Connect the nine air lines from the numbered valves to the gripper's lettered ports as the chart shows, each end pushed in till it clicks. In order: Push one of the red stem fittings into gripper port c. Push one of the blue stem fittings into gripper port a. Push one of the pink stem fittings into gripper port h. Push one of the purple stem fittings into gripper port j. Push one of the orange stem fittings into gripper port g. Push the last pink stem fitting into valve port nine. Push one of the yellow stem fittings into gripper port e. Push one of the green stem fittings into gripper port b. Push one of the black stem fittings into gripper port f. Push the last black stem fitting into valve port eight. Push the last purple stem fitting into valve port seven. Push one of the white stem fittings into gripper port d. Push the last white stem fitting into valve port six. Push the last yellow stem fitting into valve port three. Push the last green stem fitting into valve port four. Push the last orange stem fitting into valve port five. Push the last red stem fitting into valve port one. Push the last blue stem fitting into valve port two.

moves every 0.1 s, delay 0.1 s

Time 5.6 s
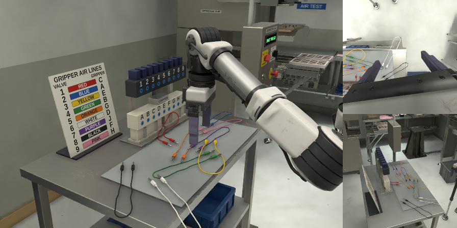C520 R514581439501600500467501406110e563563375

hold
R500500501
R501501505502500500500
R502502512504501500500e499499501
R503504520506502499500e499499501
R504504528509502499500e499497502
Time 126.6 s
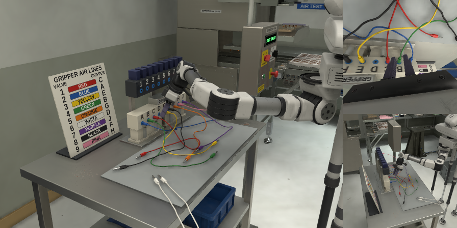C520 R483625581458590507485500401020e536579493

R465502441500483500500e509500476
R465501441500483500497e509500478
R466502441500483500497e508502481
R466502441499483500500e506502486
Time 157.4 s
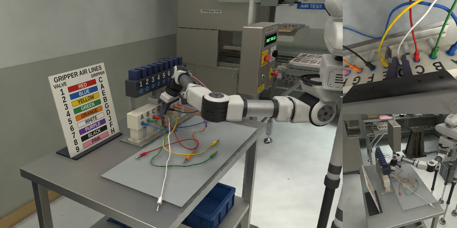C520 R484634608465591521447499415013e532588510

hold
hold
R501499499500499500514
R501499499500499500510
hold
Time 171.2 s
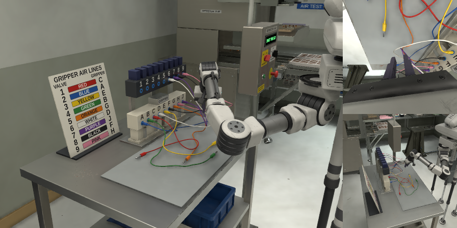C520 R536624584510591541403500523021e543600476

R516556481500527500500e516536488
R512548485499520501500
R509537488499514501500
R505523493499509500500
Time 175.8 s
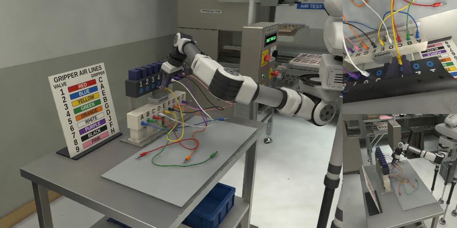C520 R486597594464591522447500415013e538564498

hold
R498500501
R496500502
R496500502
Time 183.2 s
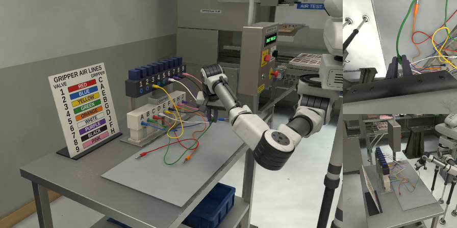C520 R536613550510591541403500522013e565597449

R477442534501468500500e483441522
R468454544501464500500e480440532
R462468551501462499500e479442541
R458484557501462499500e478448549
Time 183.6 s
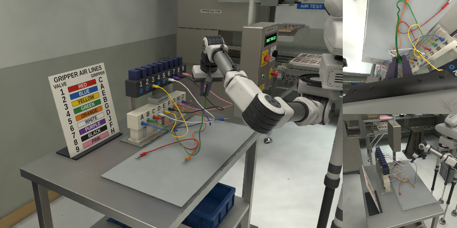C520 R525592564491591541403500478013e558573458

R457494558501462500500e474464557
R456500558501463501500e466489564
R456504556501464501500e467498569
R458510550501471500500
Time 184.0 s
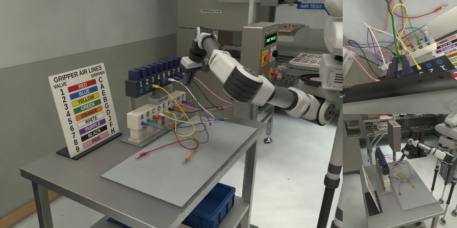C520 R508589587472591531426501432013e547559480

R461515541500479500500
R468518528500488501500
R476518518500494501500
R486512508
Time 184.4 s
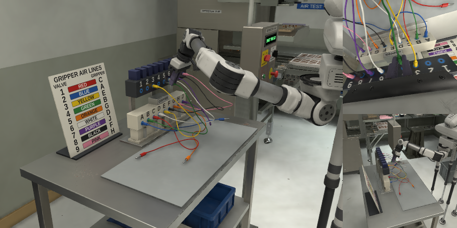C520 R494595601465591522447500415013e539559502

R494506503
hold
hold
hold
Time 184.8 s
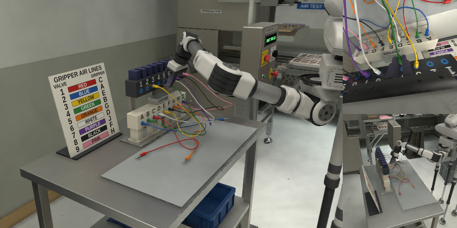C520 R492597603464591522447500415013e538561505

hold
hold
hold
hold
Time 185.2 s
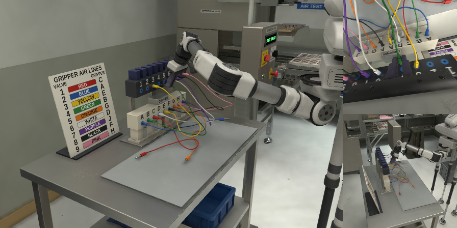C520 R492597603464591522447500415013e538561504

hold
hold
hold
hold
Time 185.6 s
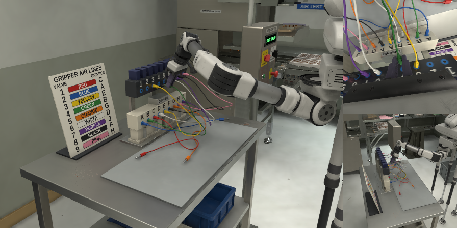C520 R492597603464591522447500415013e538561504

hold
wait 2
R498499501
R497498502
R496499503500500499500
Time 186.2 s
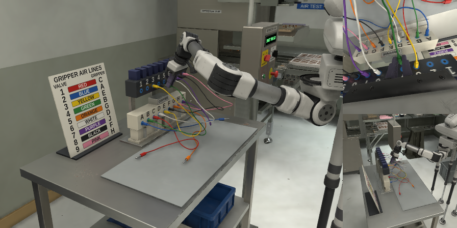C520 R491597603464591522447500415013e538561505

R496500503e500497505
R495500504
R494499504
R491500505
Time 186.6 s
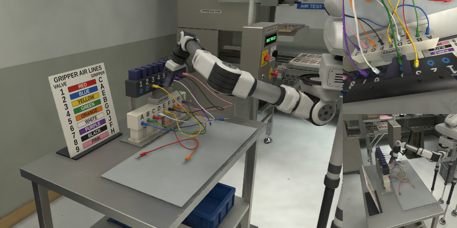C520 R490597604465591522447500415013e538560507

R489501506
R488500508
R487500508
R486501509
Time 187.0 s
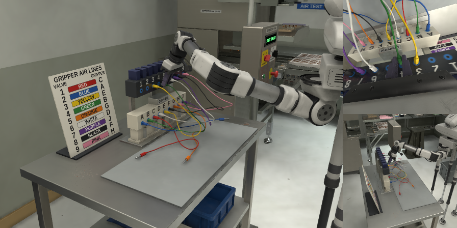C520 R486597606465591522447500415013e537561510

R485501509
R488501507
R493501504
R497501501
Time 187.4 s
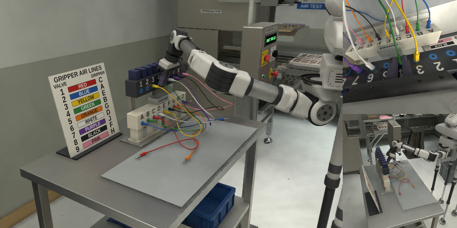C520 R483596608467592521447500415013e536562514

R501501499
R502501498
hold
R501500499
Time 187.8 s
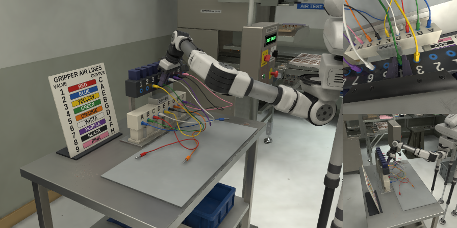C520 R483597608465591522447500415013e536562513

hold
hold
R501500499500500500515
R501500499500500500510e501496500
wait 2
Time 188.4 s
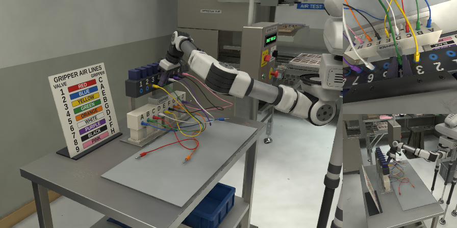C520 R483597608465591523447501415013e536562512

hold
hold
R505495496
R514486491
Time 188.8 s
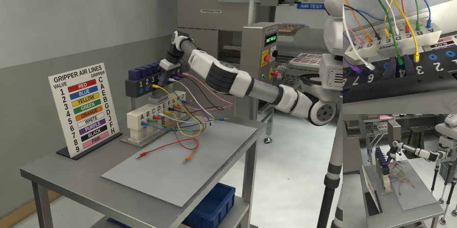C520 R484597608465591523447500415023e537562512

R524480479500496500500e505493479
R531480466500490500500e506495470
R531490452500480500500
R526505441500470499500
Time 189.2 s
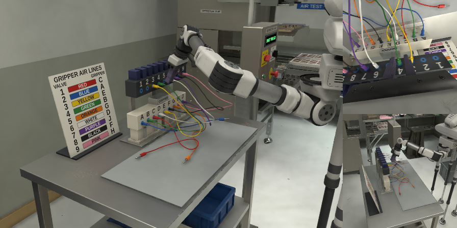C520 R493590598462591520455500411023e538559504

R522520436500463499497
R519528436500460499500e516494463
R517535440499459499500e515494470
R515543445499459499500e511499477
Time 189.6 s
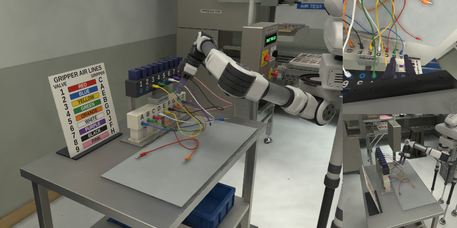C520 R502597574457590500503501400020e544557488

R514551451500459499500e505507483
R512558457500459499500e500513488
R510561461500461499500e496519492
R509562466500464499500e494523494
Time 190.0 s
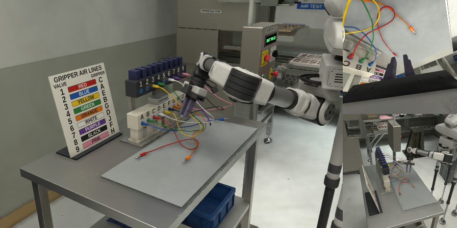C520 R508617555464590477556501417020e547559480

R509559471500469499497e494525494
R507556477500475499500e494526496
R506548482500481500500e495524496
R504539487500486500500e496520497
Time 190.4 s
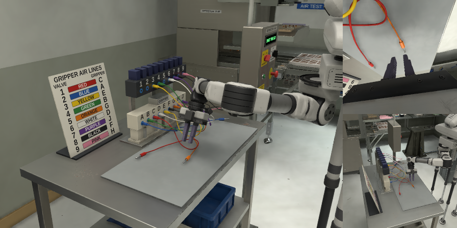C520 R511641543477591464584500445020e545569478

R503525492500492500500e498513498
R501512497
hold
hold
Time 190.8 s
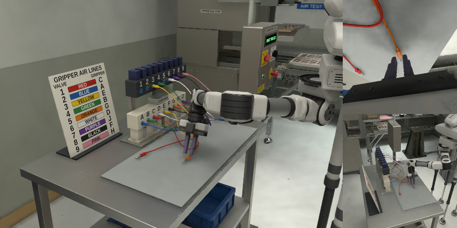C520 R512650541480590462589500454017e543575477

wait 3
R500506501
R501513502501500500500
R501516502
R501514501
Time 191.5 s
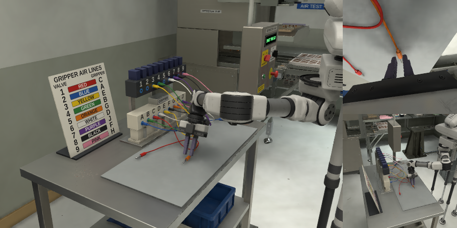C520 R512652541480591462589500454017e543576477

R500509500
hold
hold
R500503500500500500483
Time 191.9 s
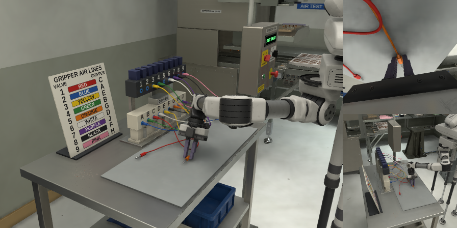C520 R512655541480591463589500454017e543578478

hold
hold
hold
hold
hold
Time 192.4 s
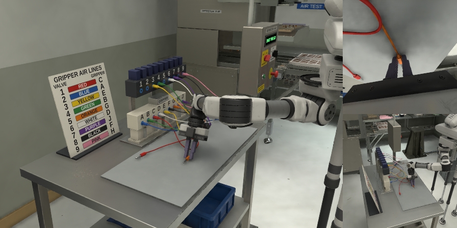C520 R512655541480591463589500454013e543578478

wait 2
R508493506
R518484514e498490507
R531480524502500499500e496489511
R541483531504500497500e493496517
R549489538506500496500e491501520
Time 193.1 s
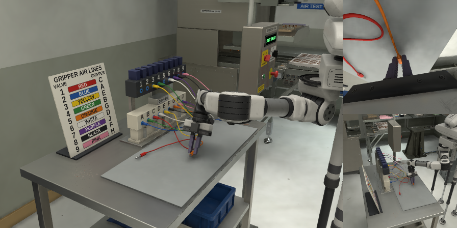C520 R519650546480591464589501454013e542575480

R553491542506500496500e488504526
R554488542505501496500e490486535
R551480539504503497500e493475539
R536462529501508499500e499467530
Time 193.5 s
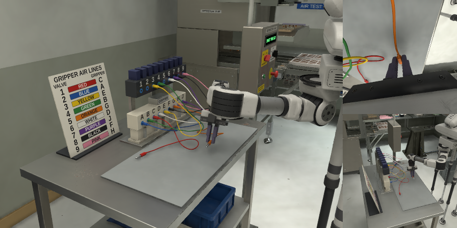C520 R539645562484594471588500453013e538575490

R520444517499513501500
R506433508496517502500
R500430504494518504500
R494430506494521505500
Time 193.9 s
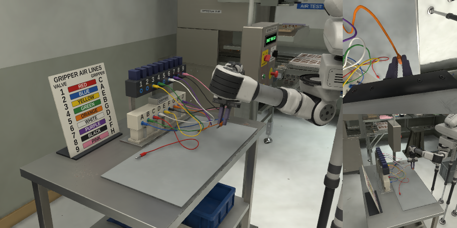C520 R549626570479594473580501440013e539561499

R488432510496525505500e512472502
R478439518497531503500e508482501
R469449525498536502500e503493503
R460464532499538502500e496506504
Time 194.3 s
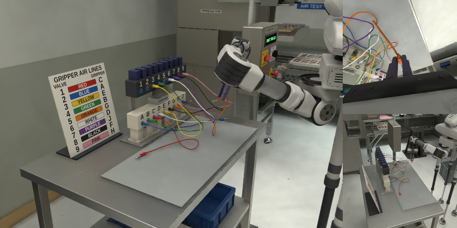C520 R544599575466591478556501417013e543551500

R455477536500539502500e492514505
R451489540500540502500e490519506
R449496541500540502500e489522508
R448500542500539501500e489524510
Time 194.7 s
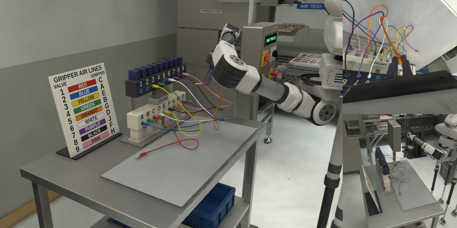C520 R528589589459591498506500400013e540555503

R448502541501537501500e489524513
R451508538501531501500e490523517
R455514532501523502500e492518518
R464518525500513502500
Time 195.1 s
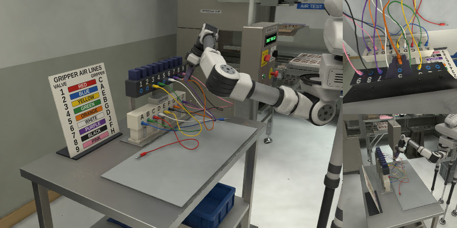C520 R508590605463591518458501409013e536564508

R474516516
R486510508
hold
R498501500
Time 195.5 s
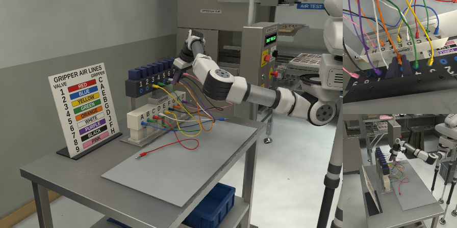C520 R498597612464591522448500415013e534569514

R499500499500501500500
hold
hold
R500500500
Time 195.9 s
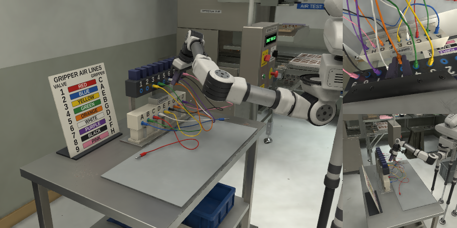C520 R497597612464591522447500415013e534569514

R499500501
R497500503
R495500504
R495500504
R495500504
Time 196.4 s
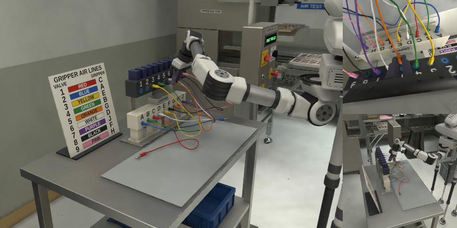C520 R496597613464591522447500415013e534569515

R495500504
R493500505
R490500506500499500500
R488500507
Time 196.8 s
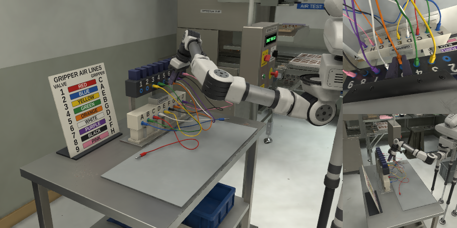C520 R494597615464591522447500415013e534569517

R487500507
R486500508
R485501509501500501500
R486501508
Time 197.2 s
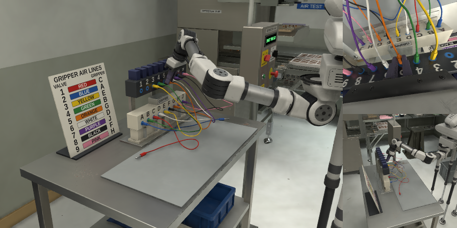C520 R490596617466591521447500415013e534570521

R491501505
R494501503
R499501500e500497494
R501501499
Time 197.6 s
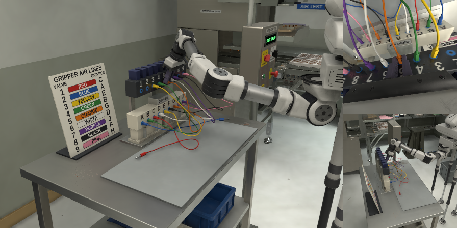C520 R489597618466592521447500415013e534570523

hold
R501500499
R501500499
hold
R501500499500500500514
R501500499500500500510
hold
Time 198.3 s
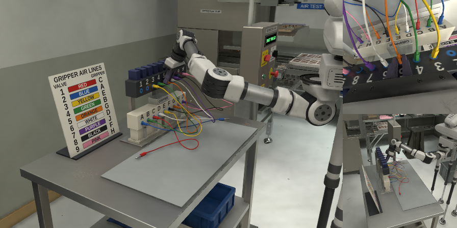C520 R489597618464591523447500415013e534569521

hold
hold
hold
R502498499
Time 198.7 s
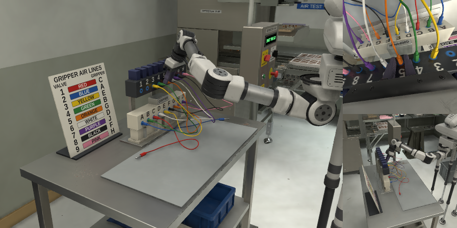C520 R489597617464591522447500415023e534570521

R509491495
R516483488500498500500
R517478473500493500500
R511481458500487500500e506485467
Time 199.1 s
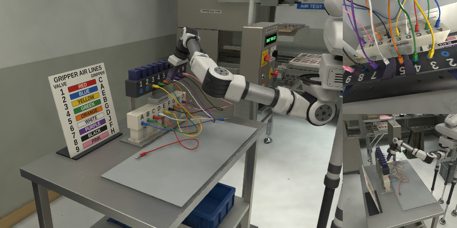C520 R493592615464591522449500414023e534568519

R495494447500480499500e506490463
R478508441500473499497e505498465
R468518439500469499500e504504469
R466523440500468499500e503506474
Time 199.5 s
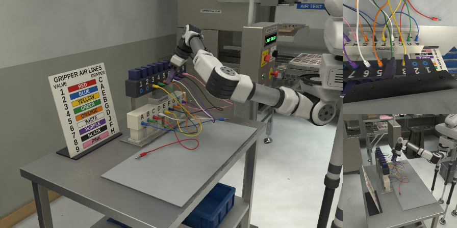C520 R490591593459591511477501403023e536565505

R468528443500467500500e502508479
R470535446500465500500e501511483
R473543451500465500500e499515488
R476549456500465499500e497519494
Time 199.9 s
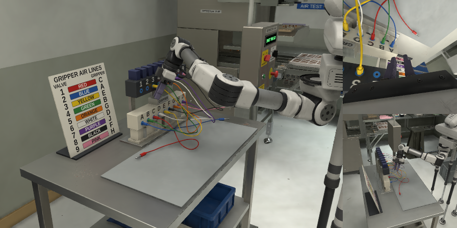C520 R478603571459591491523501403020e538568496

R479552463500468499500e496523497
R482554468500470500497e495525501
R486553474499475500500e495525503
R489552479499480500500e497526501
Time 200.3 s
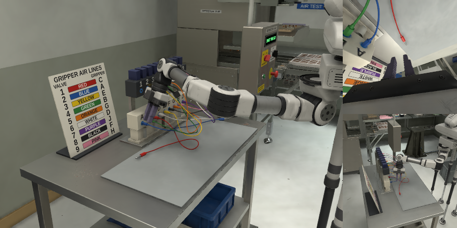C520 R470624556467591474562501422020e536577494

R491550484500485500500e497524502
R493547488500489500500
R495539492500492500500
R497530494500494500500
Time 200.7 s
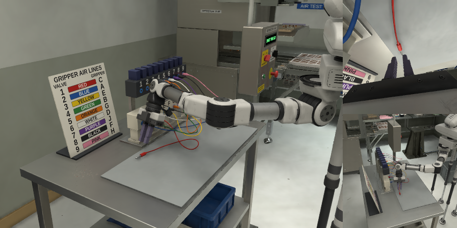C520 R466644550473591468577500436017e535587495

R498517497
hold
hold
hold
R501506501500502500500
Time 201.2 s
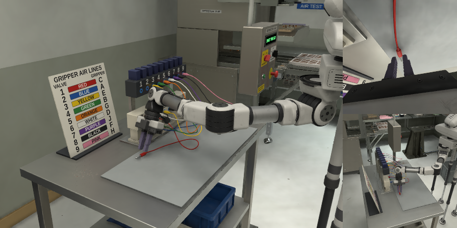C520 R466650549474591467579500439017e535592496

R502512502501503500500
R502516501
R501514500500501500500
hold
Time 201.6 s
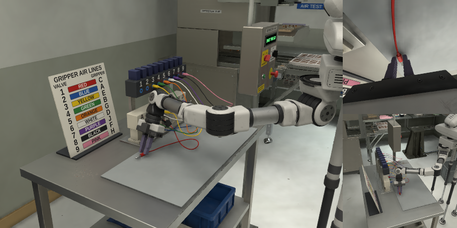C520 R466654549473591468577500437017e535594495

hold
R500502500
R500502500500500500483
hold
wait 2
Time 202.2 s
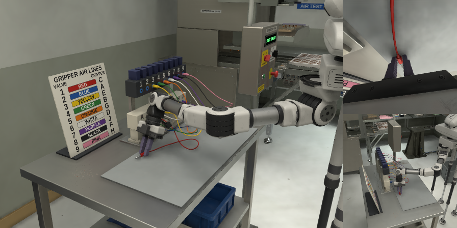C520 R466655549473591467577500436014e535595495

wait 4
R502486500e501489496
R506468498e502479493
R508447496e503472491
R510437495e505469490
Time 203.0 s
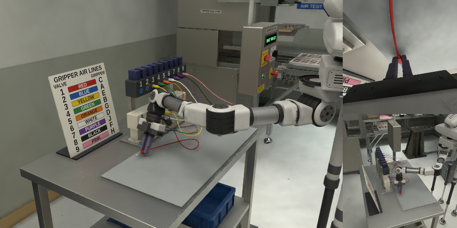C520 R467650549473591468577500436013e535591494

R510431495e506464492
R511430495e509453494
R511429495e510451498
R511429496499501500500e511456500
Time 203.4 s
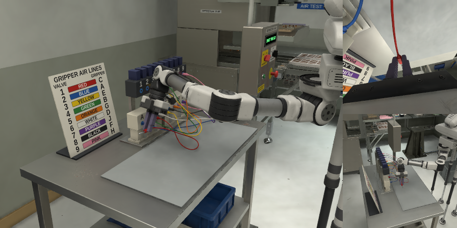C520 R471624547473591468577501436013e537576490

R512431499500506500500e511464499
R512436504500514500500e511469498
R511453512499525500500e510479494
R509472519499534500500e507491491
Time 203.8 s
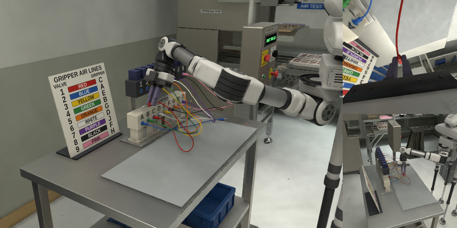C520 R476596547470591471571501430013e542561490

R507489523499538500500e504502488
R505497523500539500500e502508487
R505501524500540500500e501512487
R505501524500540501500e500514488
